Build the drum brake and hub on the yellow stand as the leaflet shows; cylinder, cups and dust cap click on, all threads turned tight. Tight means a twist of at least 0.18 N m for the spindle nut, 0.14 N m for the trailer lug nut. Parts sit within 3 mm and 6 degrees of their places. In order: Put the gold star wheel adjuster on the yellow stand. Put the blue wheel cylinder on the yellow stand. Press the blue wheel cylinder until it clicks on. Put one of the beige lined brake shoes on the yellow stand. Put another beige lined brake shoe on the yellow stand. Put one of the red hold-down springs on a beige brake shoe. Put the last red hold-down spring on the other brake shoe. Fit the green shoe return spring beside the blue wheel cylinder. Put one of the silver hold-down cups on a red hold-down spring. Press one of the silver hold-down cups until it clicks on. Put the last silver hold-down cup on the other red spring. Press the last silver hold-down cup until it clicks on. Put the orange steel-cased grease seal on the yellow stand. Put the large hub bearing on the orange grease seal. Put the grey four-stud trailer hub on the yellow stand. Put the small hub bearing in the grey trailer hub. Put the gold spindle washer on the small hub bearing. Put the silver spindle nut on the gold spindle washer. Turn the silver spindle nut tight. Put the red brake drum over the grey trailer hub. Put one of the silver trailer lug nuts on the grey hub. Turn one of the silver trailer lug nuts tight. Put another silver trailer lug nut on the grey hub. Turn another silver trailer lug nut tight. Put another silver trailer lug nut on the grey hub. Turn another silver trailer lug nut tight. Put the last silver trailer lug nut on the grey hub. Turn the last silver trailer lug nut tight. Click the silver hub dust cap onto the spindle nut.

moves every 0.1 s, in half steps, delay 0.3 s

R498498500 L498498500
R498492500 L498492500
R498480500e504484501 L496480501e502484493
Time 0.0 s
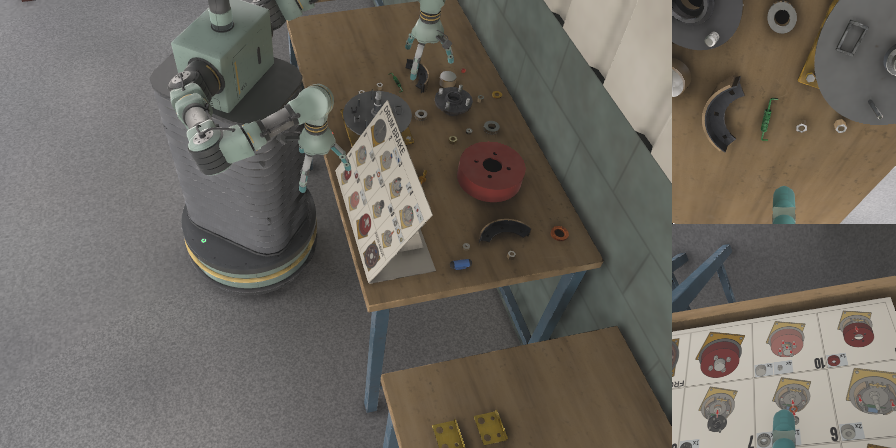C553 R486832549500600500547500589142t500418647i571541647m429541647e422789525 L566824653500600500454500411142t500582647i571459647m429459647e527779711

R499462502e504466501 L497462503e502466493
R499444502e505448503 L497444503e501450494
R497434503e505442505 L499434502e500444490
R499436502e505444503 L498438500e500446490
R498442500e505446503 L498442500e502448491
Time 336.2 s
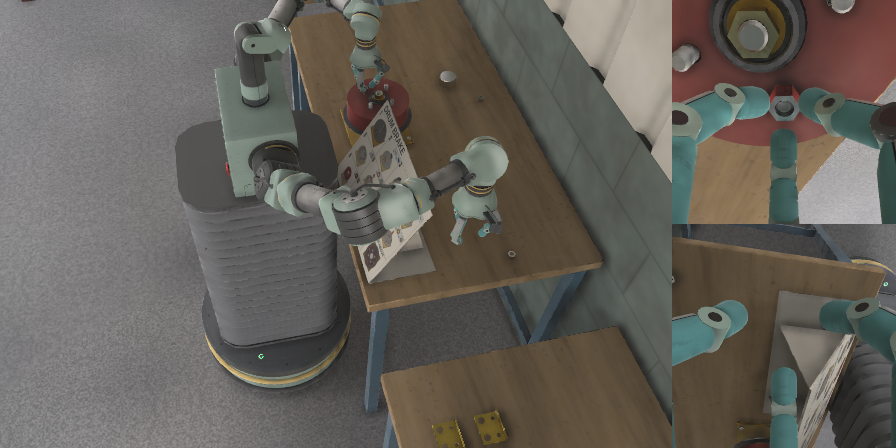C553 R573799472500600501401500517050t500467647i528516647m472517646e510747441 L521840644502600498483499401023t500519647i517491646m483490646e470785696

L497498501493360501500e496512503
L497498501491360500500
L497498501491360500500
L498498499490360502500
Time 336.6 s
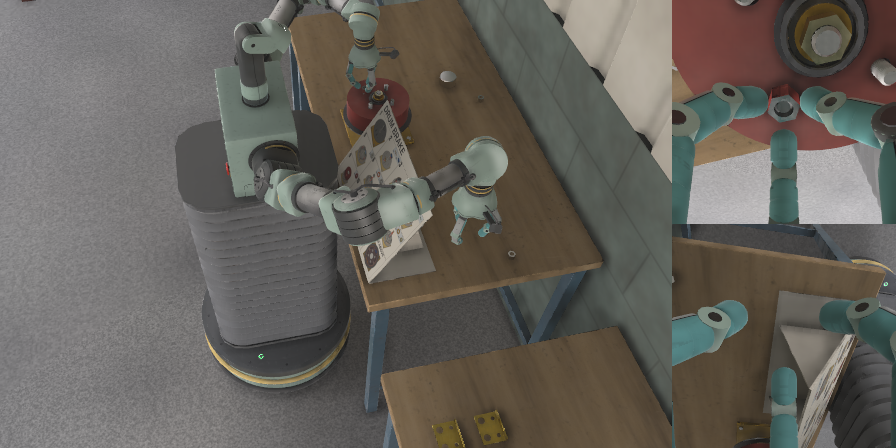C553 R573799472500600501401500517050t500467647i528516647m472516646e510747441 L521840644504600498553496415024t500520647i518490646m482490646e470787696

L497498501488362501500
L497498501488362503500
L497498501488362503500
L498498499488360503500
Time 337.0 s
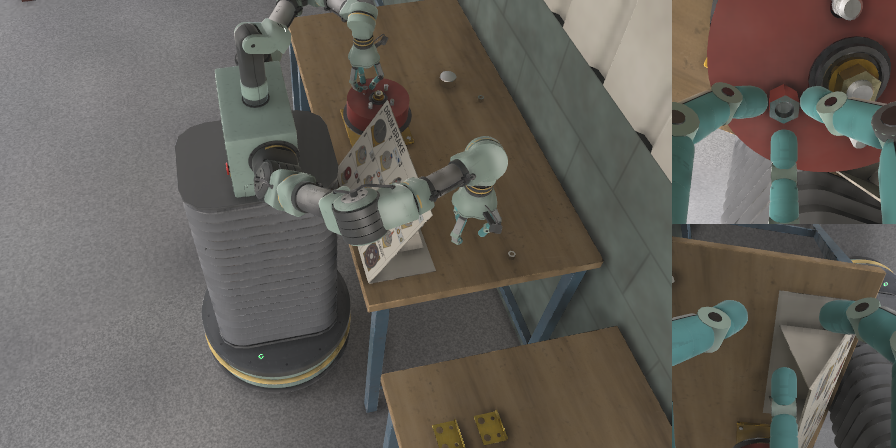C553 R573799472500600501401500517050t500467647i528516647m472517646e510747441 L521840644507600496600493493025t500520647i518490646m482490646e469791697

L496498498487360505500
L496498498487360505500
L497498501485362504500
L497498501484362506500e498514499
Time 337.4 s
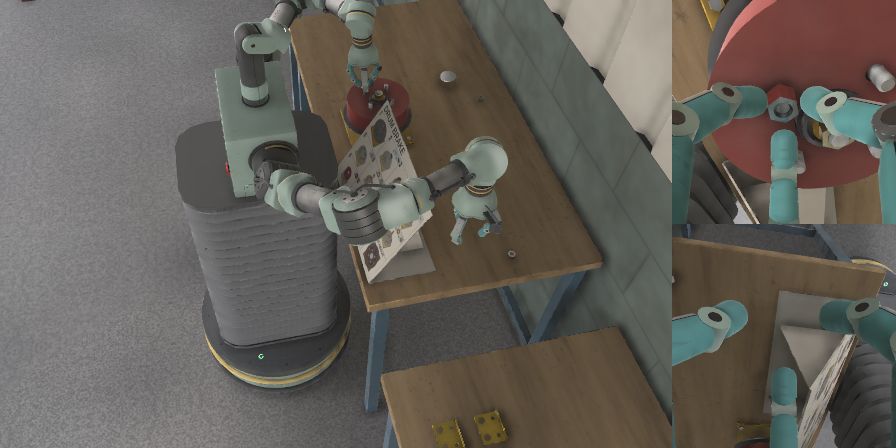C553 R573799472500600501401500517050t500467647i528516647m472517646e510747441 L521840644509599495573497569025t500520647i518490646m482490646e468794697

L497498501484362506500
L497498501483360507500
L498500499484366506500
L498510499487394505500
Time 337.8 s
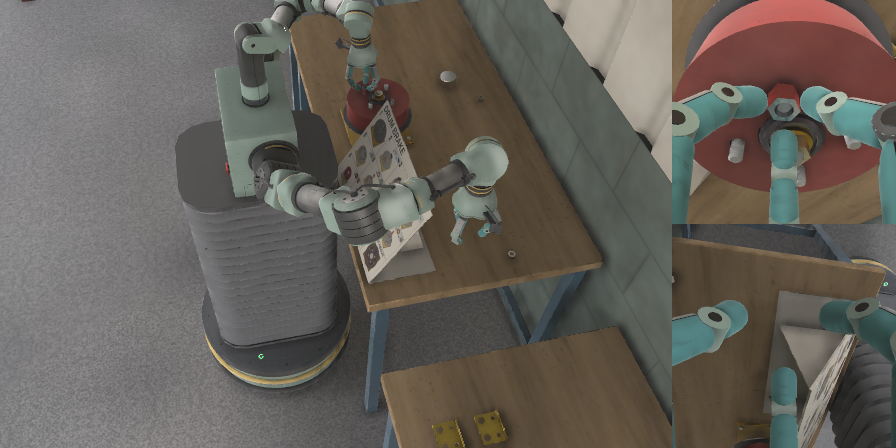C553 R573799472500600501401500517050t500467647i528516647m472517646e510747441 L521840644510599494509505599025t500520647i518490646m482490646e467797697

L498520499490428502500
L496520500495462502500
L497510501497482501500
hold
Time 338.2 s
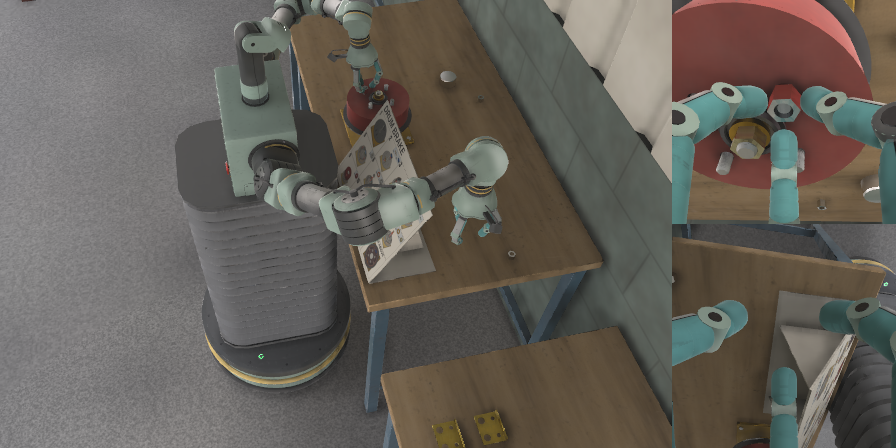C553 R573799472500600501401500517050t500467647i528516647m472517646e510746440 L521842644512599493438513577025t500520647i518490646m482490646e466801697

L498498499
hold
hold
hold
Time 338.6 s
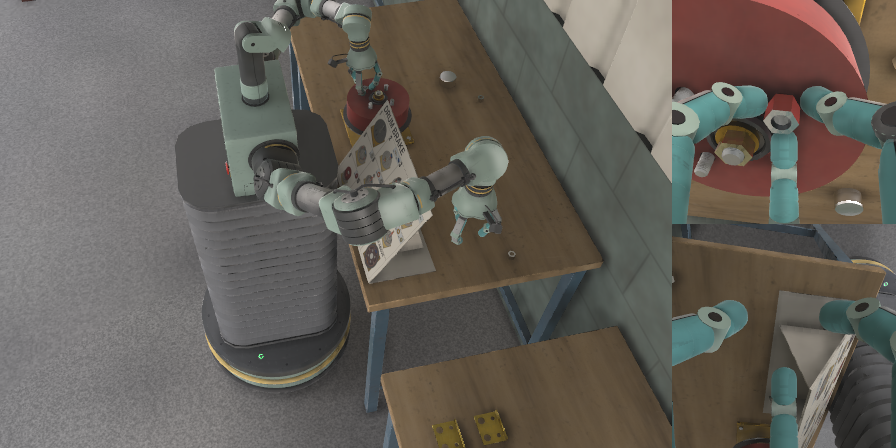C553 R573799472500600501401500517050t500467647i528516647m472517646e510746440 L521843644512599493432514572025t500520647i518490646m482490646e466802698

L498498499500502500500t500496500i497501500m503502500
L498498499500506500500t500495500i497502500m504502500
L498498499501508498500t500495500i497502500m504502500
L498498499503518499500t500495500i496502500m504502500
L497498501507554495500t500500499m500500499
L498498499512598493500t500498499i499500500m502501499
L498498499516628490500t500492496i492505495m511505495
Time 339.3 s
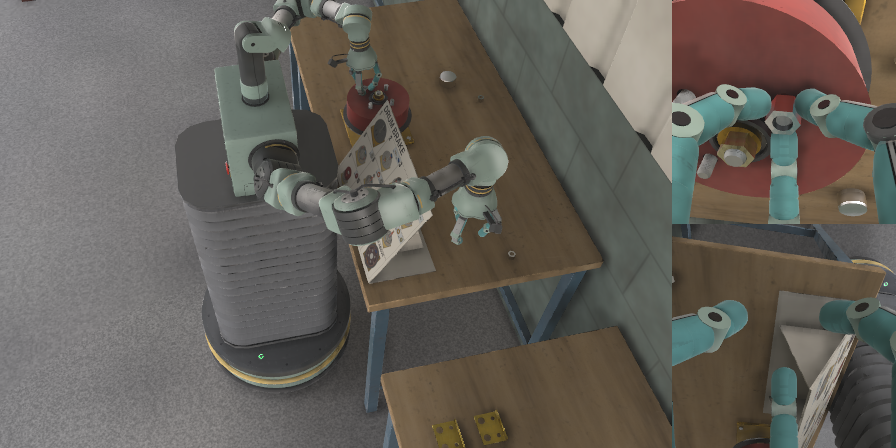C553 R573799472500600501401500517050t500467647i528516647m472517646e510746440 L521844644512599492433514573018t500516647i515491646m485491647e466802697

L498498499518642491500t500486494i486510491m518509491
L498498499518644491500t500484492i483511489m519510489
L497496501517646488500t500483491i482512488m521511487
L496496500517646488500t500482490i480513487m522512486
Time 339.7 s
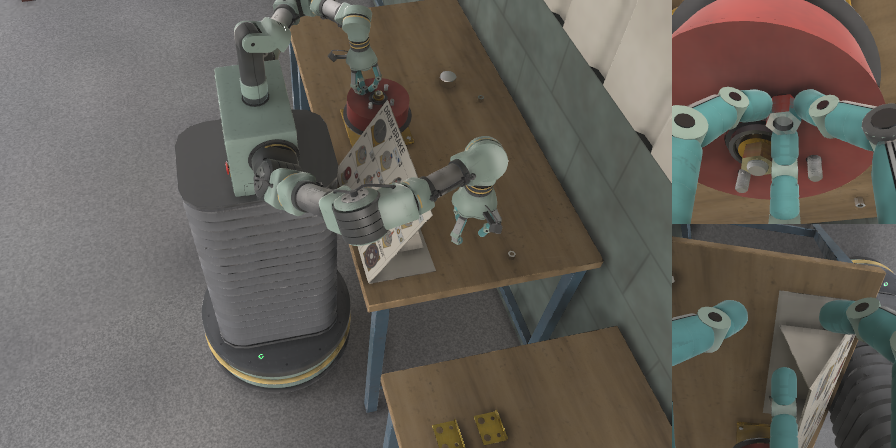C553 R573799472500600501401500517050t500467647i528516647m472517646e510746440 L521844644512599493474510596016t500515647i513491646m485492646e466800698

L496496500517646488500
L496496498519646489500
L498496499519646489500t500481490i481512488
Re504500506 L498496499519646489500e500478500
